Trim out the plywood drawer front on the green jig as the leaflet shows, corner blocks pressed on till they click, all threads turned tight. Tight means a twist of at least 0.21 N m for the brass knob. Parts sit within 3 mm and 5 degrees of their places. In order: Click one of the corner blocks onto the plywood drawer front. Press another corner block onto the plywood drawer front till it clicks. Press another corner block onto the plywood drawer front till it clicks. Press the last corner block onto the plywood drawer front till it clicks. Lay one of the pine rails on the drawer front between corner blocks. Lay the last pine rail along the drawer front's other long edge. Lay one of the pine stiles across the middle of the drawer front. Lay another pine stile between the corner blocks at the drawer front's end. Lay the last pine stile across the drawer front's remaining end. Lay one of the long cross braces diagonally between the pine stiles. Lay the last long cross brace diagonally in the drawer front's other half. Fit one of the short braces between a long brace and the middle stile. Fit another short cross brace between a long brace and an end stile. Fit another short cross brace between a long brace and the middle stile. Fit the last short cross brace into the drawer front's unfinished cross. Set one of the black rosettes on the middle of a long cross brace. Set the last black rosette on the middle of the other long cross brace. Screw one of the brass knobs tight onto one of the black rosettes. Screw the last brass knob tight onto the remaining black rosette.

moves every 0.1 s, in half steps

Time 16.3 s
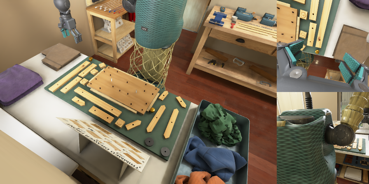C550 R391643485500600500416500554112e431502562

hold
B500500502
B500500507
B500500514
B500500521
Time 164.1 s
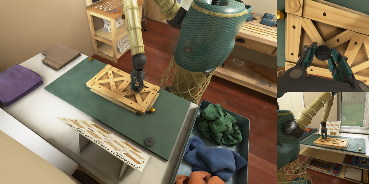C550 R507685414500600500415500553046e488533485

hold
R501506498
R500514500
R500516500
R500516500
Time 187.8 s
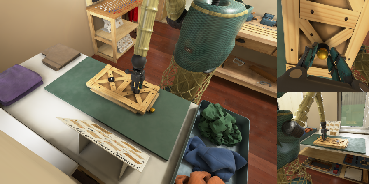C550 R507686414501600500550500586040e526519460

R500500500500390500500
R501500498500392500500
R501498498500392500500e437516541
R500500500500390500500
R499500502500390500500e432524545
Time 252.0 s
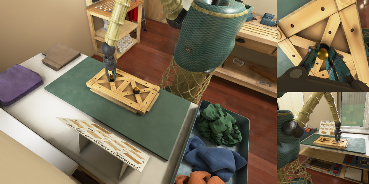C550 R460687441500600499595500532031e507523473

R500502500501498498500
hold
R503500500500478500500
R503500500500436500500e473500535
R502500501500404500500
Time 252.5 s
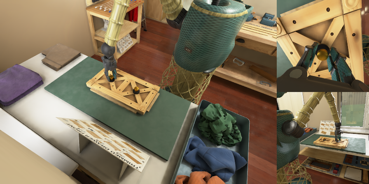C550 R460688441501600500585500552041e504523476

R499500502500392500500
R501500498500390500500e457508558
R502498497500390500500
R502498501500392500500
R500500500500394500500e453516563
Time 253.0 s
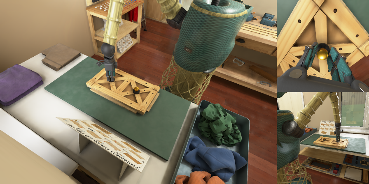C550 R460688441501600500498500600041e493526491

R501500498500394500500
R500500500498392499500
R500500500498392499500
R500498500499392502500e457532565
R503498500499394502500
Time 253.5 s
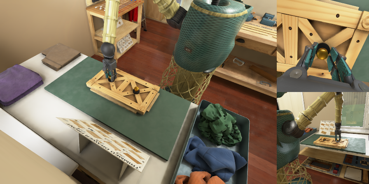C550 R460688441500600500413500550041e480533509

R503500500500394500500
R500500500500392500500e459544559
R500500500500392500500
R500500500500392500500e466544552
R500500500500392500500
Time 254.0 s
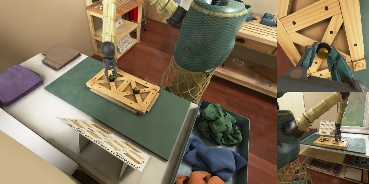C550 R460688441500600500412500452041e470544525

R500500500499392502500
R503500500499392502500e477540540
R503500500500412500500
R500500500500456500500
R501500498500488500500
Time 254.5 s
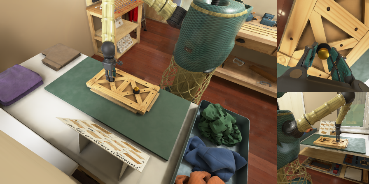C550 R460688442500600500475500403041e465552533

hold
hold
hold
R500498500500500500460
R500498500
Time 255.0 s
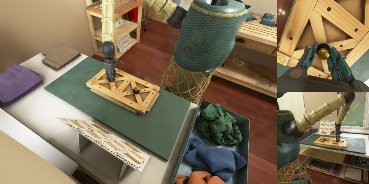C550 R460688441500600500475500403040e465552533

hold
hold
R502500501500506500500
R502500501500542500500
R500500500500582500500e514474476
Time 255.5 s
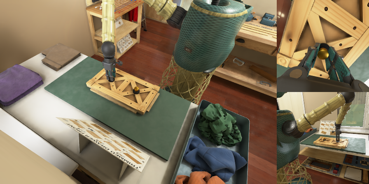C550 R460688441500600500463500407029e465551532

R500500500500604500500
R500502500501608498500e523462460
R500502500501608498500e527462455
R500502500503608500500e530460450
R500502500503608500500
